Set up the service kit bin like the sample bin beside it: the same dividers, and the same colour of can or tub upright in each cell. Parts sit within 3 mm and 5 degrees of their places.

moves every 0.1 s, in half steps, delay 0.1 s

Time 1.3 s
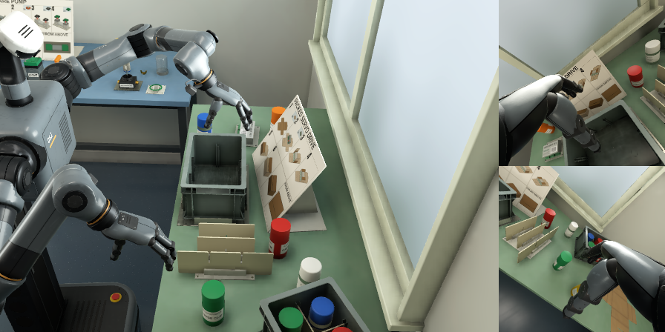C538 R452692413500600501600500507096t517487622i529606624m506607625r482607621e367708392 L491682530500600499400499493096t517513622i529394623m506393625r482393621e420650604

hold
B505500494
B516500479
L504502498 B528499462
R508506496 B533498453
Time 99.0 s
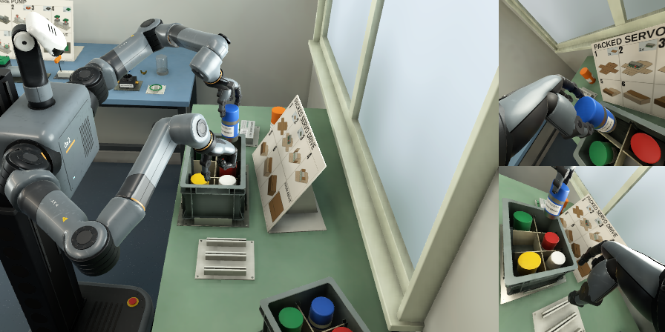C538 R488700498500600500573500568038t517509624i527584625m506544575r487540566e428680406 L491692570500600501449500414031t516486624i526422625m506455563r486457556e425652620

L500504500
L500500500
hold
hold
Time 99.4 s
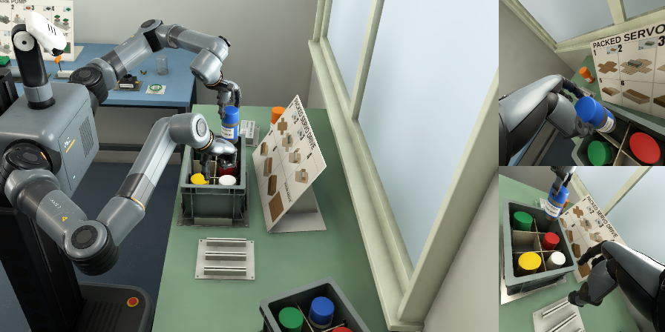C538 R488700498500600500573500568038t517509624i527584625m506544575r487540566e428680406 L491693570500600500449500414031t516486624i526422625m506455563r486457556e426652620

hold
hold
L496512498
L496530498
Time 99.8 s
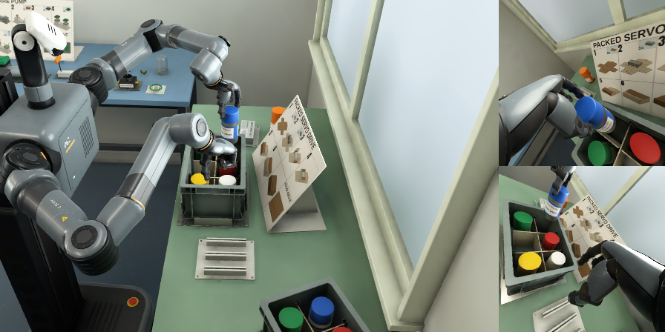C538 R488700498500600500573500568038t517509624i527584625m506544575r487540566e428680406 L491693570500600500449500414031t516486624i526422625m506455563r486457556e426652620

L496546500
L497558501
L500564500
L500566500
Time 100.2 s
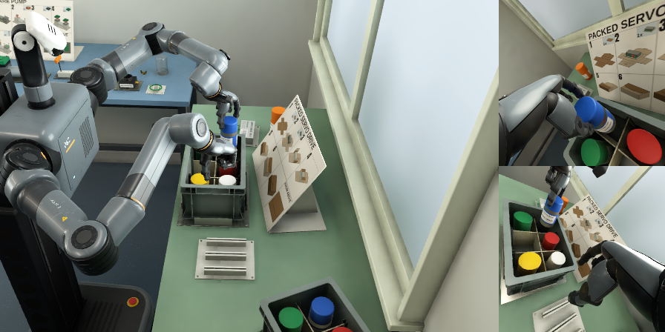C538 R488700498500600500573500568038t517509624i527584625m506544575r487540566e428680406 L490705570500600500449500414031t516486624i526422625m506455563r486457556e426655620

L498568499
L498568499
L500566500
L500558500
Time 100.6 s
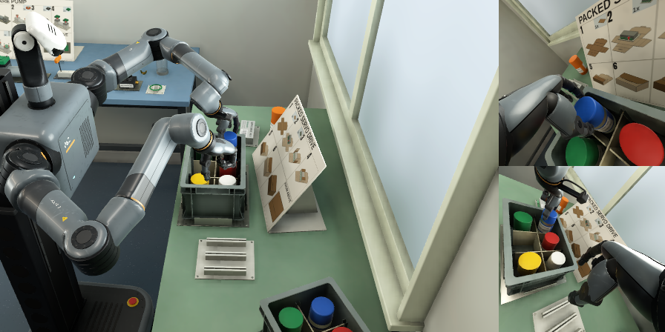C538 R488700498500600500573500568038t517509624i527584625m506544575r487540566e428680406 L490718570500600500449500414031t516486624i526422625m506455563r486457556e427660621

L498542499
L498526499
L498518499t505477496
L500514500
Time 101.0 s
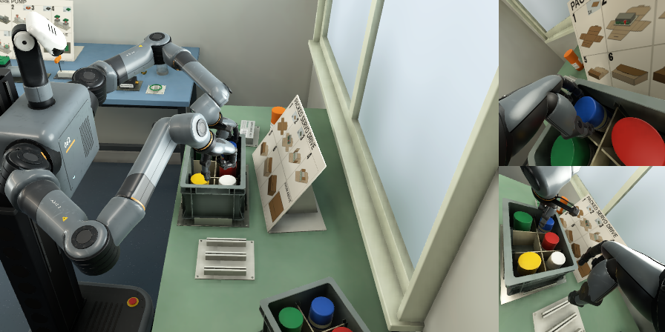C538 R488700498500600500573500568038t517509624i527584625m506544575r487540566e428680406 L490729570500600500449500414031t516486624i526422625m506455563r486457556e429664620

L500508500
L500504500
hold
hold
Lt504476496i498523495
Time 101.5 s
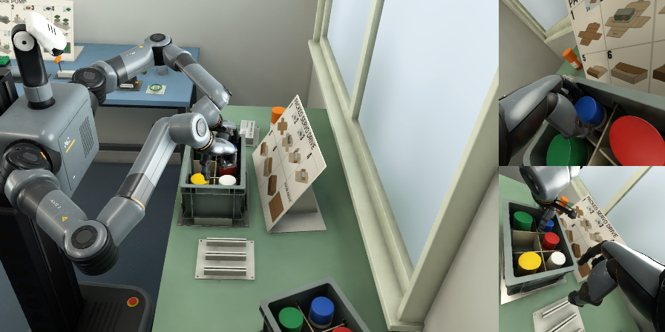C538 R488700498500600500573500568038t517509624i527584625m506544575r487540566e428680406 L490731569500600500449500414031t517486624i526422625m506455563r486457556e429665620

L500502500
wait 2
L498498499
L500494500
L501494503
L502496505
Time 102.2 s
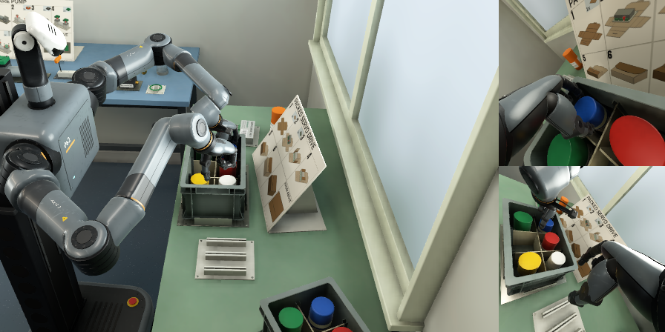C538 R488700498500600500573500568038t517509624i527584625m506544575r487540566e428680406 L490730570500600500449500414031t517486624i526422625m506455563r486457556e429665620

L501500503
L499502502
L498502499
hold
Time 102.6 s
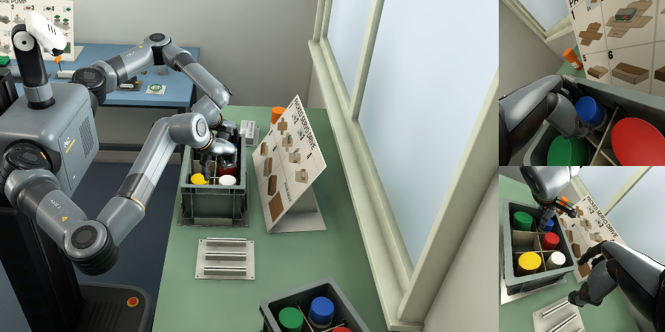C538 R488700498500600500573500568038t517509624i527584625m506544575r487540566e428680406 L491731570500600500449500414031t517486624i526422625m506455563r486457556e429664621

L500500500
L500502500
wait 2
Lt502488499i499511499
L500500500t499500500i500501500
Lt500501500i500499500
L500500500t500501500i500499500
Lt500502500i500499500
Lt500502500i500498500
Lt501504500i501496500
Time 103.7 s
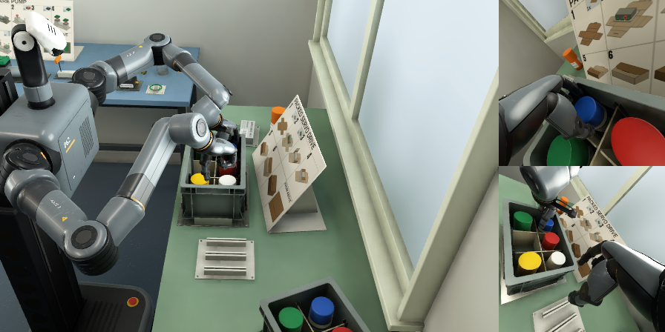C538 R488700498500600500573500568038t517509624i527584625m506544575r487540566e428680406 L491731570500600500449500414035t516488624i527420625m506455563r486457556e429665621

Li500497500m500500501
Lt500501500i500499500m500501505r500501505
Lm500501505
L500496500m500501504r500501504
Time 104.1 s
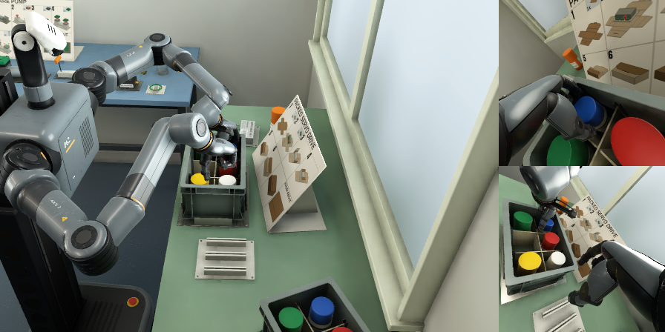C538 R488700498500600500573500568038t517509624i527584625m506544575r487540566e428680406 L491731570500600500449500414039t517492624i527417625m506456566r487458559e429665621

L500480500m500500502
L500458500m500500503r500501502
L498434499m500500504r500501503
L497416501t500499500m500500504r500501504
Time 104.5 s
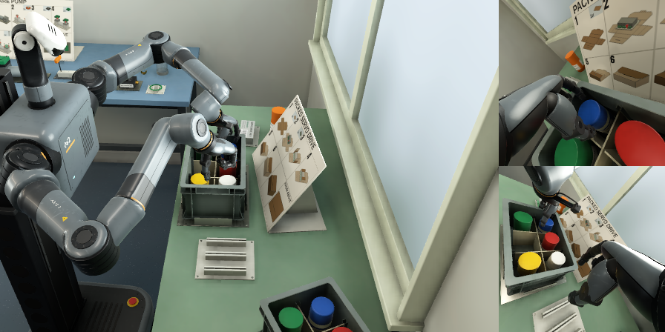C538 R488700498500600500573500568038t517509624i527584625m506544575r487540566e428680406 L491724570500600500449500414038t517491624i527417625m506456570r487459562e428663621

L496408514m500500503
L493410527t500504500i500496500m500500502r500500502
L484426552t500510500i501490500
L476446572t500513500i501488500m500500501r500500501
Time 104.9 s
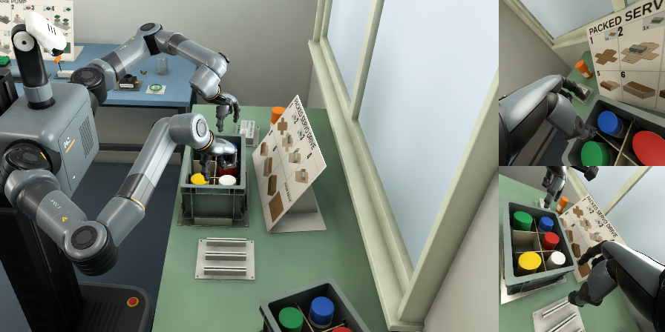C538 R488700498500600500573500568038t517509624i527584625m506544575r487540566e428680406 L489705574500600500449500414041t517493624i527414625m506456574r487460566e423656623

L473464584
L472480586
L475488574
L481490555
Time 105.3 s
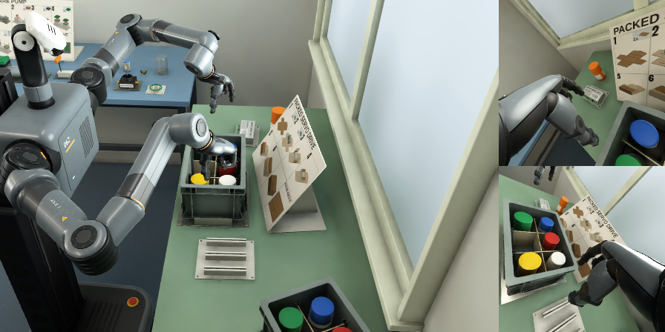C538 R488700498500600500573500568038t517509624i527584625m506544575r487540566e428680406 L483698593500600500449500414058t517504624i528404625m506456575r487460567e406652630

L490494535
L494496519
L498498510
L498498506
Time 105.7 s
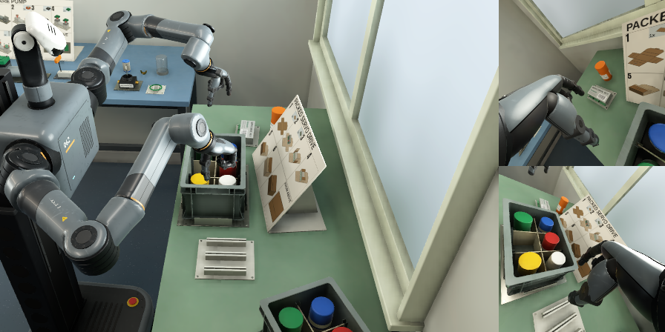C538 R488700498500600500573500568038t517509624i527584625m506544575r487540566e428680406 L481697599500600500449500414058t517504624i528404625m506456575r487460567e397651632

hold
L500500500
hold
hold
